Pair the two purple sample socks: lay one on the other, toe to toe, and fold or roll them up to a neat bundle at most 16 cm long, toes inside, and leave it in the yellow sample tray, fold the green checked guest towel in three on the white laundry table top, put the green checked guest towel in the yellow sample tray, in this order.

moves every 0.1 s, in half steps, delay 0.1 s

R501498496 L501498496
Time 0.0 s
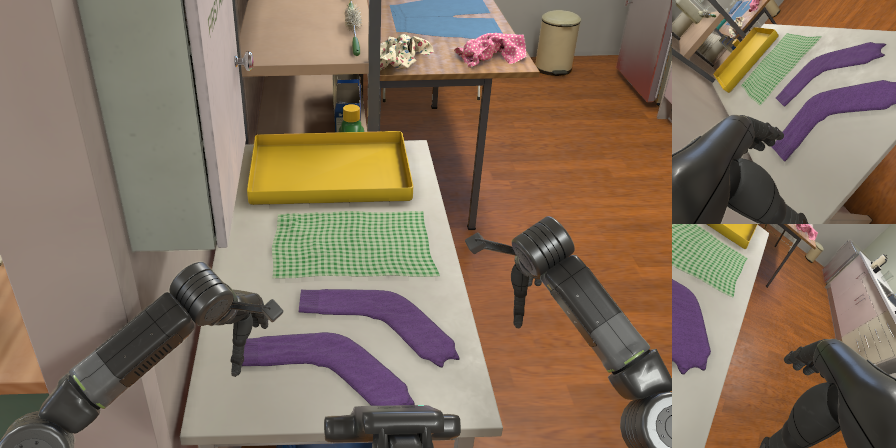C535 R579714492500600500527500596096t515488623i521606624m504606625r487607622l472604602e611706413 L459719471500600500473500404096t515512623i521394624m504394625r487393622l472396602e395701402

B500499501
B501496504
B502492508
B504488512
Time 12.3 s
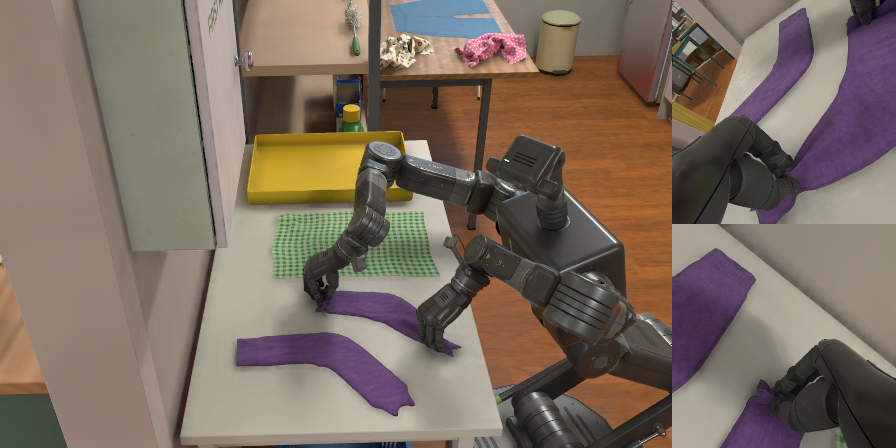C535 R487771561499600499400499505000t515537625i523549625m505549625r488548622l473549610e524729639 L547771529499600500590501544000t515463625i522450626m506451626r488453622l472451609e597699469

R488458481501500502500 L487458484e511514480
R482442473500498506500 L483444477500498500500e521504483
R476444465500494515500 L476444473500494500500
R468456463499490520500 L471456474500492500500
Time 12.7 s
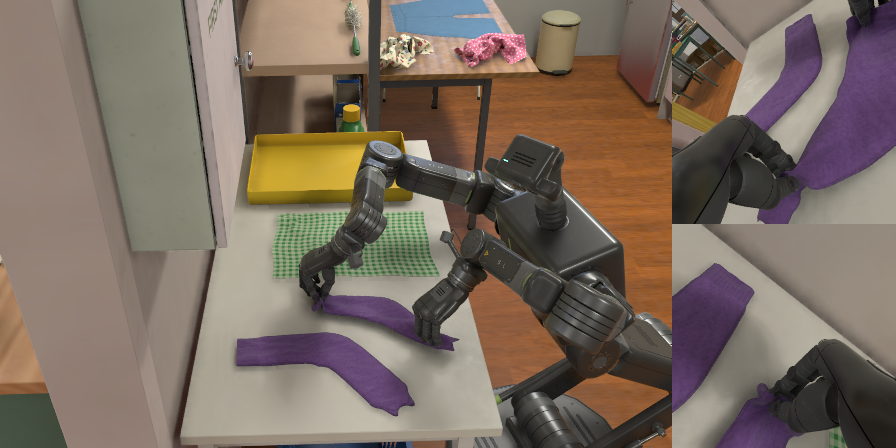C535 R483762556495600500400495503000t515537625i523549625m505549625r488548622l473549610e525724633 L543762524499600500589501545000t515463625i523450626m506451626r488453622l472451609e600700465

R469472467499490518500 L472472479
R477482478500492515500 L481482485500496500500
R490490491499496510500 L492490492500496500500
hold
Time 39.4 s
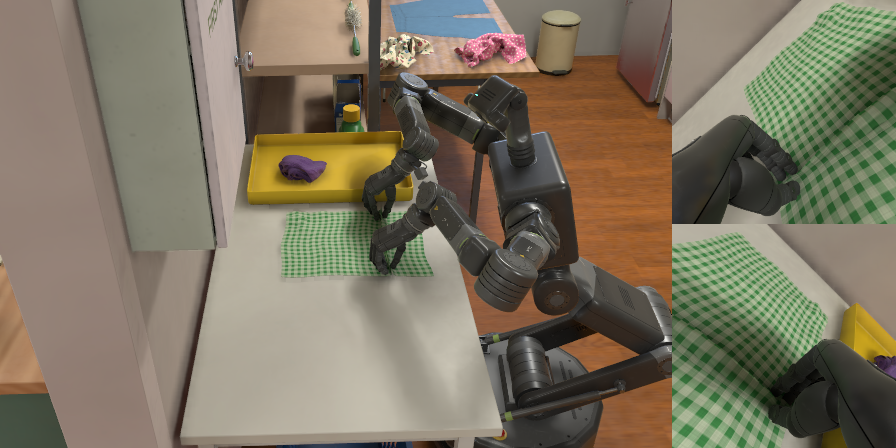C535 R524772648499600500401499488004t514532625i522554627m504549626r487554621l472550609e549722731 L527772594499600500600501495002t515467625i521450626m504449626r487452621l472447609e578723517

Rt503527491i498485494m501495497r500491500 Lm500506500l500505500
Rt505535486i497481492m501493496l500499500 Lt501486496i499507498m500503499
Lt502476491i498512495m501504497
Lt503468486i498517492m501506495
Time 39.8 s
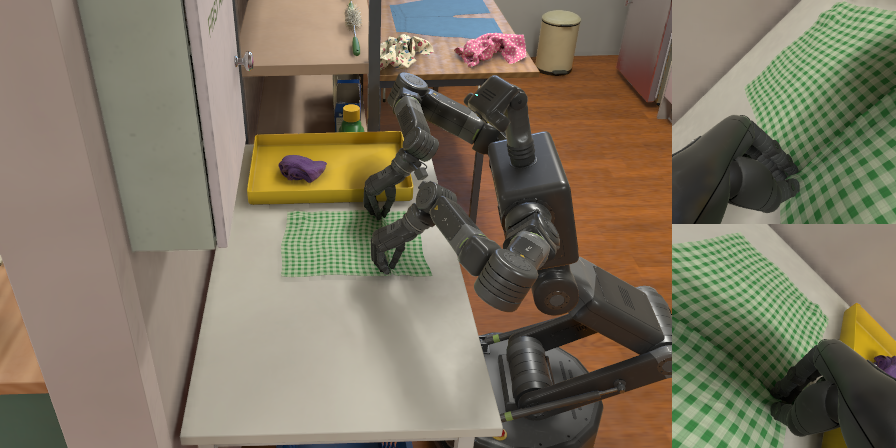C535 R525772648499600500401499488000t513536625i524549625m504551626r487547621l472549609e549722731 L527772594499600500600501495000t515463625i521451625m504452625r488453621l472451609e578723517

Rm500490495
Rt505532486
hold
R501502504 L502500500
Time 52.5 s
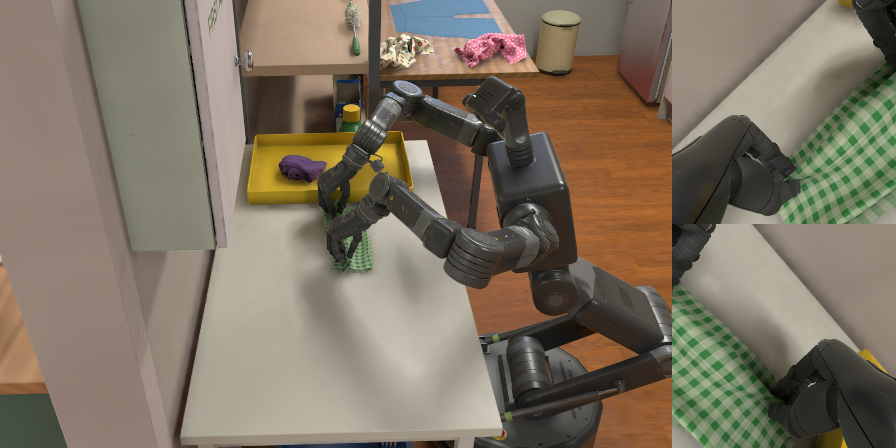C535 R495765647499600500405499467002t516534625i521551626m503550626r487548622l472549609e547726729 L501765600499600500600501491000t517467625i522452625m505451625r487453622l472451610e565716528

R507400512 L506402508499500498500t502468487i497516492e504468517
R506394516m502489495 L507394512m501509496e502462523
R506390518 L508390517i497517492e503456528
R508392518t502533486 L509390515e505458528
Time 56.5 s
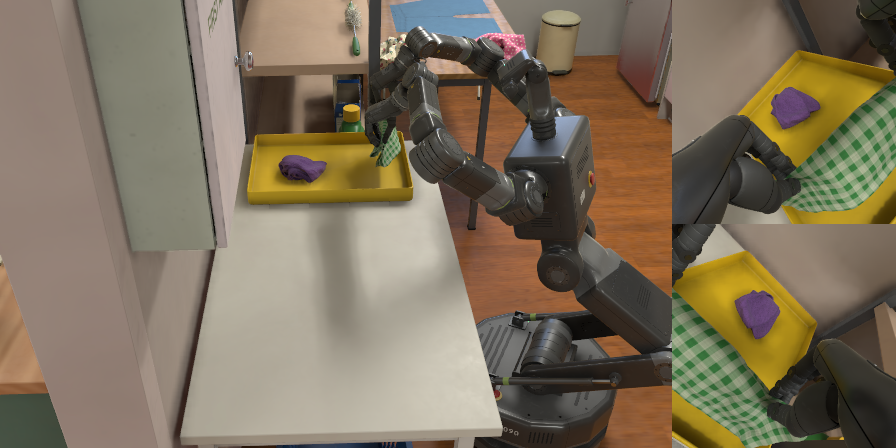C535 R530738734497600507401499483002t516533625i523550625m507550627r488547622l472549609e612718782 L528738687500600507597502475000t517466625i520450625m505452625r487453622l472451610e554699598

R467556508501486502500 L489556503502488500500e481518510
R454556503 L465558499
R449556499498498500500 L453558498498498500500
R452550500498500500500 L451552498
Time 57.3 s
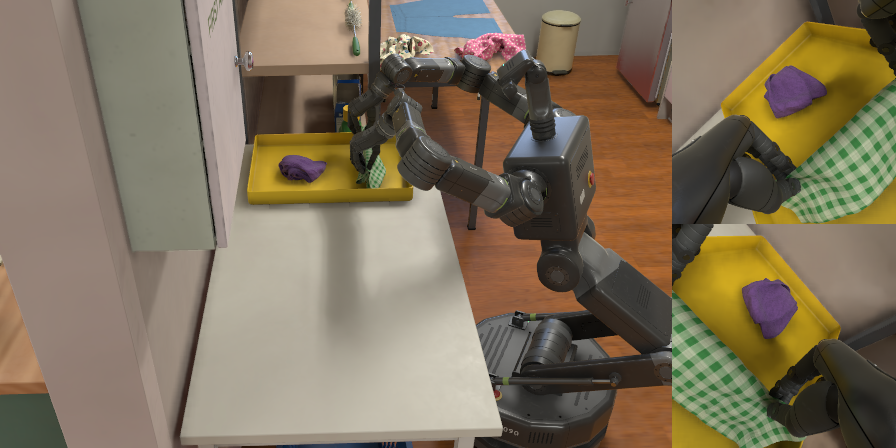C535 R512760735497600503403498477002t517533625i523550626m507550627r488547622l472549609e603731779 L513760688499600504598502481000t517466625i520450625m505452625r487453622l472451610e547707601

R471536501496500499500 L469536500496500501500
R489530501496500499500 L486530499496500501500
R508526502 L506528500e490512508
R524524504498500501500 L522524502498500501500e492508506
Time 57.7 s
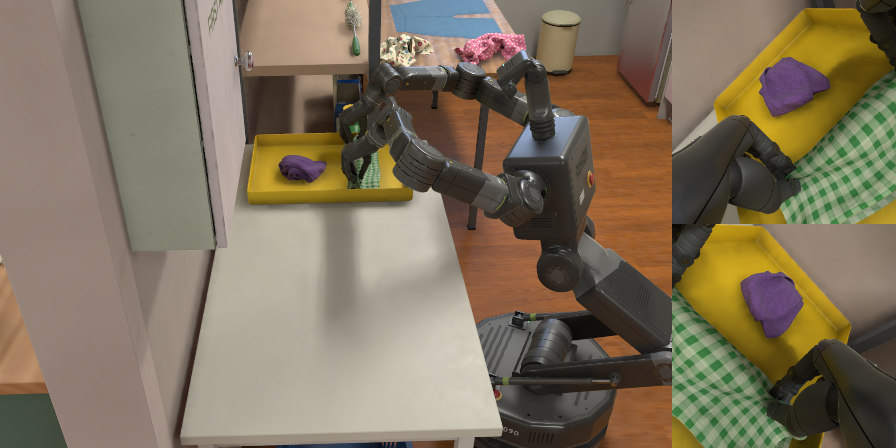C535 R510767735498600501403498477002t517533625i523550626m507550627r488547622l472549609e601735779 L511767688499600502598502481000t517466625i520450625m505452625r487453622l472451610e545709603

R528522503 L529524501498500501500e492508506
R526518502498502500500 L525518500
R520516503 L518514501
R514510501498500500500 L511508499498500500500
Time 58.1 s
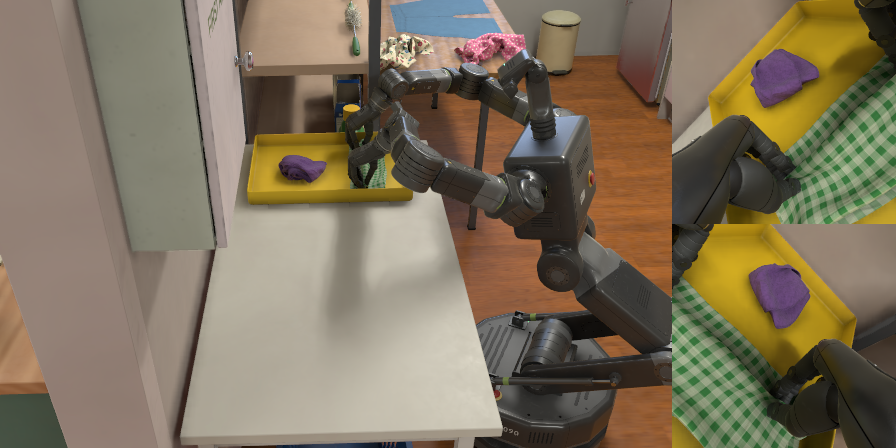C535 R514770735497600500403498478002t517534625i523550626m507551627r488547622l472549609e604736782 L515770688498600501598503481000t517466625i520450625m505452625r487453622l472451610e544709604

L506506500
hold
hold
R504506501
R504504501 L502502499
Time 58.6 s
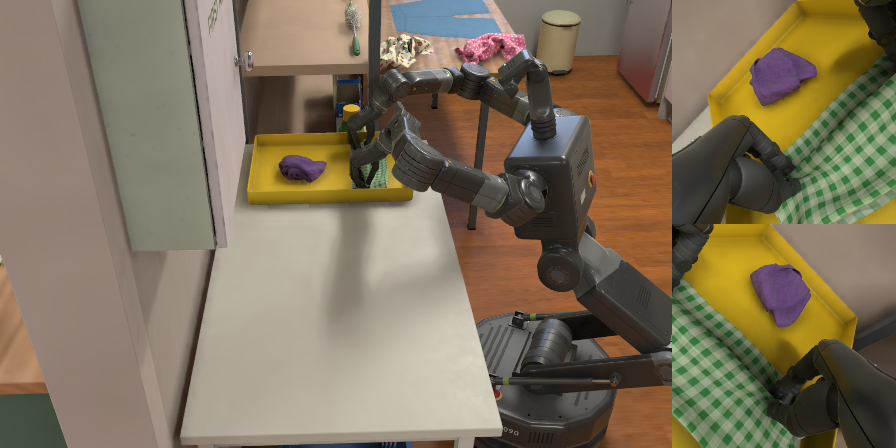C535 R514770735498600499403497478002t517534625i523550626m507551627r488547622l472549609e605737783 L515770688498600500598502481000t517466625i520450625m505452625r487453622l472451610e544709604

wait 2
Rt502532486 Lr500499500l500499500
R503504503t500519493i498495498m497500498r499510502l497509503 Lt500482494i500505498m499496500r499489502l497491502
Rt499492499i499519502m497521500r498525502l498523503 Lt499509500i501478503m498480502r498476502l498479503
Rt498472500i500534501m499532500r499538500l500537499 Lt498528500i501463501m499463501r498466501l500464500
Rt499466500i499531499m499534499r500528499l501528498 Lt498534500i500464499m500468500r500471499l501473498
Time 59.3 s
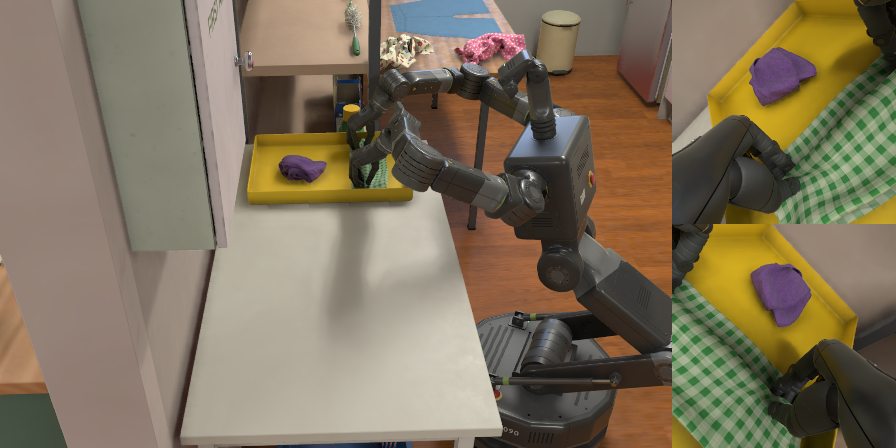C535 R515770736498600499403498478027t516527625i522567628m505569627r486572624l469573612e605737783 L516770688498600500598502481026t516474625i521433628m504433626r485430624l469429613e544709604

Rt499470498i499527496m499522498r502514498 Lt499530498i499472495m500476498r502483498l501484497
Rt499480497i499513497m499509498r501507498l502507498 Lt500521497i499485496m500484498r503490498l502491497
Rt499487497i499510498 Lt500513496i500498499m500493499
R502494499l502503499 L502496500i501504501m500501500
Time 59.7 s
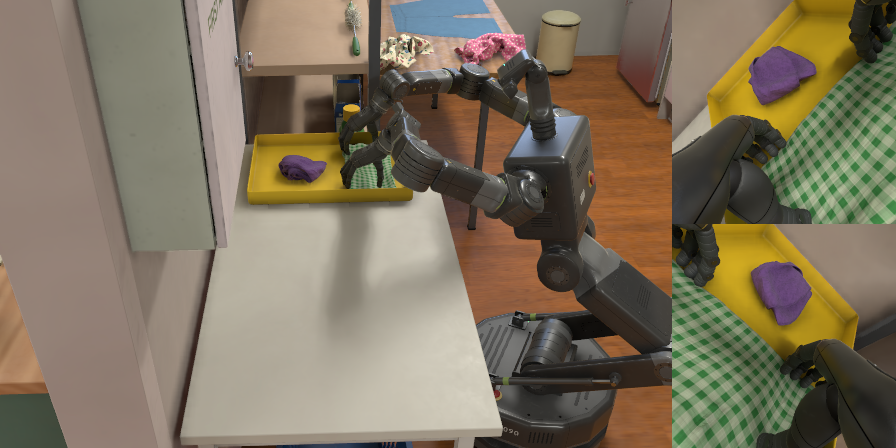C535 R515771735498600499403498477080t515496623i521592624m504590625r487588622l472590609e605737783 L516771688498600500598502481083t515505623i520406624m504407624r488410622l472410609e544709604

R502482499t500506502i500495501m500499501r500497500l501497500 L502482500t500492502i500509502r500504500l500503501
R504462499t501518503i500488501m500497500r500494500l500494500 L502462500t500477503i500512501m500506500r499506500l500505501
R506434500t501527502i500484501m500494500 L506434500t501467501i500515500m500507500
R509412496t501500500i500502500m500501500r500504500l500503500 L511412497t501474499i500512499m500507500r500504500l500503500
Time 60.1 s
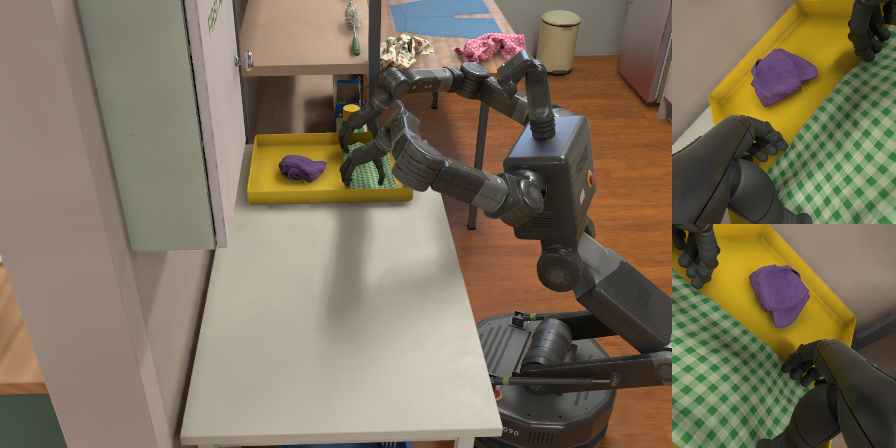C535 R515766735498600499403498477066t515506625i520584625m504588625r487585621l473585609e605734782 L515766688498600500598502481061t515491625i521418625m504412625r487414622l472413609e546707603

R519398490t500494499l500507500 L518398492t500511500i500491500m500497501r500495500l501497500e523472489
R528396486m500503500 L528394488
R535398484 L533398484t499518500i500488500m500495500
R535406484t500499500 L537406483l500498499
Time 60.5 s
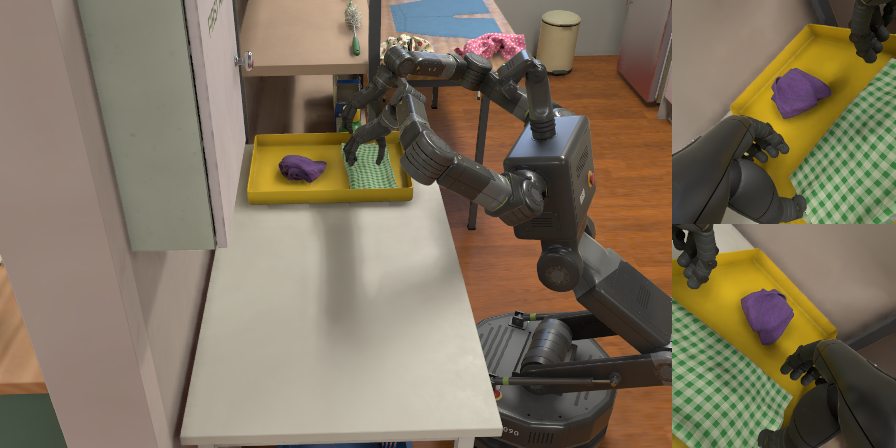C535 R519744733498600499403498477069t515505624i521589625m504589625r487590621l473590609e606724779 L520744685498600500598502481068t515494625i521412625m504411626r487411622l473411609e551700601

R530428487 L530428487
R521452491 L521452491
R512476495 L509476496
R504490499 L504490499l499496499
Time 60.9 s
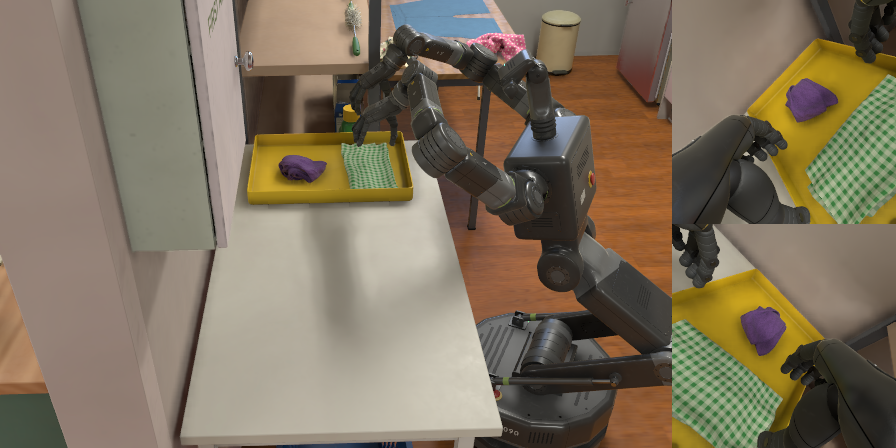C535 R524733731498600499403498478070t515504624i521589625m504589625r487590621l473590609e607718777 L524734683498600500598502481070t515495624i521411625m504411625r487410622l474412610e555697599

hold
hold
hold
hold
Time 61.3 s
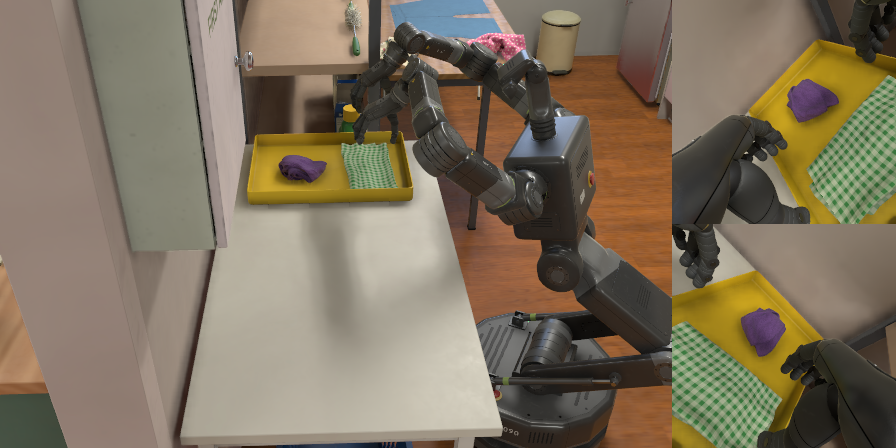C535 R524733731498600499403498478070t515504624i521589625m504589625r487590621l473590609e607718777 L524733683498600500598502481070t515496624i521411625m504411625r487410622l473408608e556697599

hold
R502500500 L502500500
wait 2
R502498500 L502498499
hold
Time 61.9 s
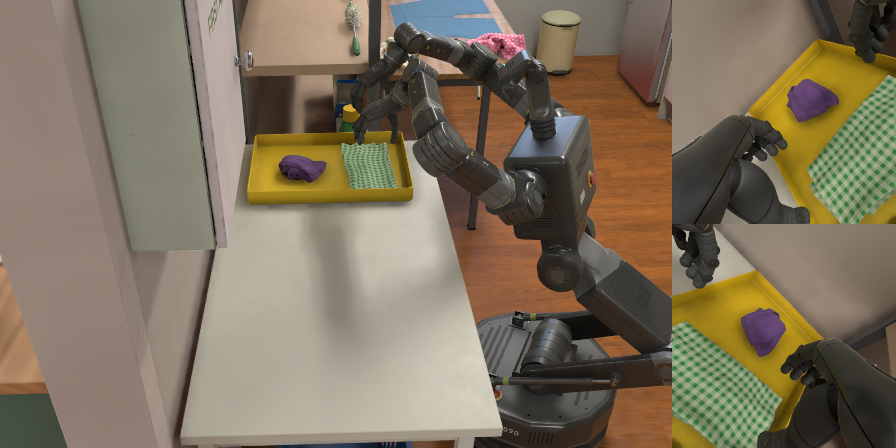C535 R524733731498600499403498478070t515504624i521589625m504589625r487590621l473590609e607718777 L524733683498600500598502481070t515496624i521411625m504411625r487410622l473408608e555697599

hold
hold
hold
hold
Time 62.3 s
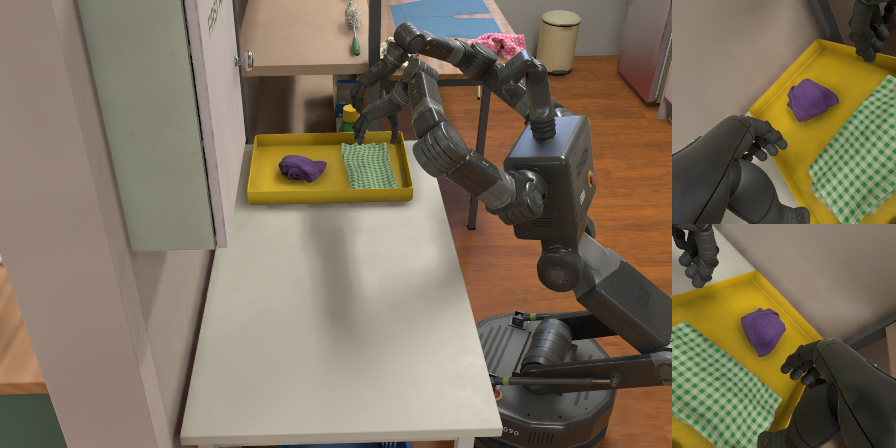C535 R523733731498600499403498478070t515504624i521589625m504589625r487590621l473590609e607718777 L524733683498600500598502481070t515496624i521411625m504411625r487410622l473408608e555697599

hold
hold
hold
hold
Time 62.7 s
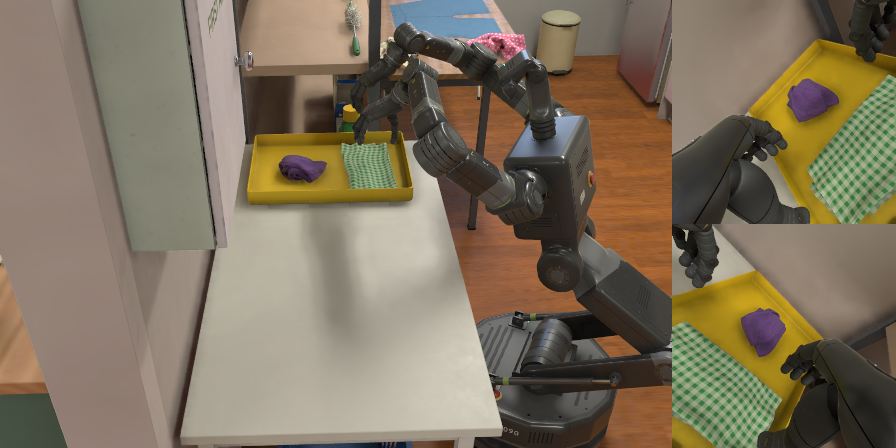C535 R523733731498600499403498478070t515504624i521589625m504589625r487590621l473590609e607718777 L524733683498600500598502481070t515496624i521411625m504411625r487410622l473408608e556697599

done
